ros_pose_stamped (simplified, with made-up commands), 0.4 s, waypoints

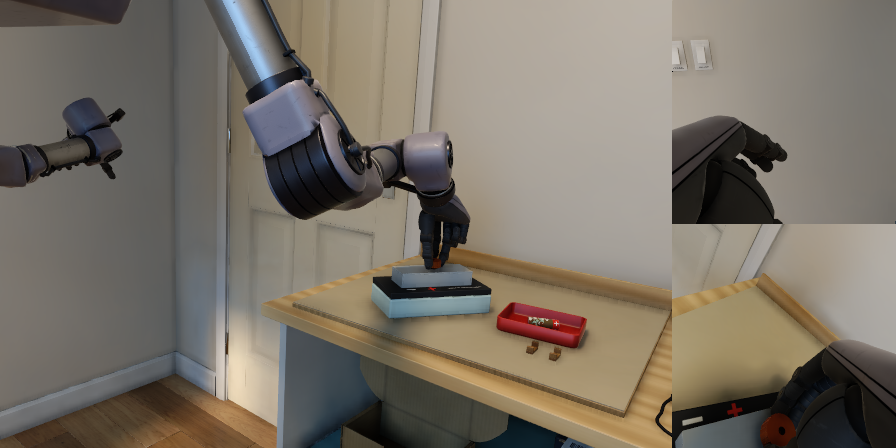R 477 -447 902, -1 1 -100, 99 -16 -1, 21, tips 15 29 124, 22 66 125, 5 64 125, -11 40 59, -27 38 54. L 517 407 1005, 61 14 -78, -8 -97 -24, 96, tips 15 12 123, 26 -105 124, 5 -106 125, -16 -106 122, -40 -102 103. Base. Camera -479 -624 1151, 91 36 -20, 37 -93 5
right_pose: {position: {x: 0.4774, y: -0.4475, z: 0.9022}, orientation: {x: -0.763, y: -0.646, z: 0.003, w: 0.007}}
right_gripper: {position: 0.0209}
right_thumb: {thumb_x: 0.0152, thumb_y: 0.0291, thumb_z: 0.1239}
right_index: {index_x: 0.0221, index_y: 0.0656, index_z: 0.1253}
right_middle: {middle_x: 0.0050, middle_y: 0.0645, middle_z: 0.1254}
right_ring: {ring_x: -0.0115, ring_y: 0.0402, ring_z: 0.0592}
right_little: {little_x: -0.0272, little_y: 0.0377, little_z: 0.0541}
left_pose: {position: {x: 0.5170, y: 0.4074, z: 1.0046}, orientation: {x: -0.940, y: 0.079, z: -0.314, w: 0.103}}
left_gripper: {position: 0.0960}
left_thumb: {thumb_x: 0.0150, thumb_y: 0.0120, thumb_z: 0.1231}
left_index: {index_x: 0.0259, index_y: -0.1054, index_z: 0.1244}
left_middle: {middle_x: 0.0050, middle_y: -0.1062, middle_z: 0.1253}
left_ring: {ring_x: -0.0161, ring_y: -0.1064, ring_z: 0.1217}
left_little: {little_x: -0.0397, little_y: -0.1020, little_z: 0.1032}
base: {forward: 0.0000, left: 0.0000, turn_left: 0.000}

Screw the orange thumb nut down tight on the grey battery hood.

right_pose: {position: {x: 0.4792, y: -0.4488, z: 0.9021}, orientation: {x: -0.978, y: -0.208, z: 0.003, w: 0.000}}
right_gripper: {position: 0.0059}
right_thumb: {thumb_x: 0.0168, thumb_y: 0.0463, thumb_z: 0.1185}
right_index: {index_x: 0.0212, index_y: 0.0572, index_z: 0.1232}
right_middle: {middle_x: 0.0050, middle_y: 0.0554, middle_z: 0.1221}
right_ring: {ring_x: -0.0115, ring_y: 0.0413, ring_z: 0.0571}
right_little: {little_x: -0.0273, little_y: 0.0393, little_z: 0.0514}
left_pose: {position: {x: 0.5173, y: 0.4071, z: 1.0047}, orientation: {x: -0.940, y: 0.079, z: -0.314, w: 0.103}}
base: {forward: -0.0007, left: 0.0007, turn_left: 0.000}
